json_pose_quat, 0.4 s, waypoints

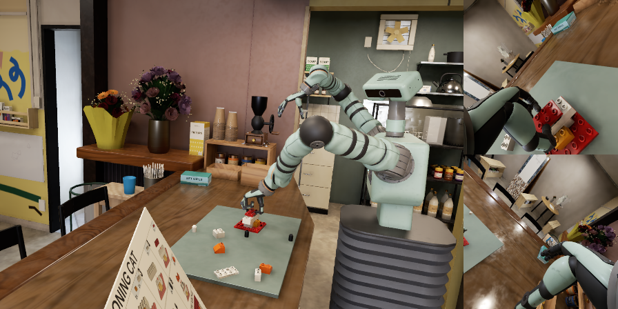R 420 -104 421, 0 0 -100, 100 0 0, 81, tips 13 -10 103, 18 89 104, 3 90 105. L 494 196 64, 3 -4 -100, -99 13 -4, 17, tips 14 -18 91, 14 -58 92, 5 -37 53. Base. Camera 216 1400 526, 29 -94 -19, -95 -31 6
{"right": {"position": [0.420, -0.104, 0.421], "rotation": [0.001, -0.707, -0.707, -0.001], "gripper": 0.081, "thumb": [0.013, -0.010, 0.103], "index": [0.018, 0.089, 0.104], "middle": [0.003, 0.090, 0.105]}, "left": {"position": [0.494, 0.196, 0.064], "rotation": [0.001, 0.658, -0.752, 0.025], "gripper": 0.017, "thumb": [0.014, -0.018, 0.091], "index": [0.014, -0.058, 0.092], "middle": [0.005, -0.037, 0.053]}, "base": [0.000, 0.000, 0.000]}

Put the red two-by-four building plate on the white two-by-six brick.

{"left": {"position": [0.494, 0.196, 0.061], "gripper": 0.001, "thumb": [0.014, -0.026, 0.088], "index": [0.016, -0.049, 0.088], "middle": [0.005, -0.037, 0.054]}}
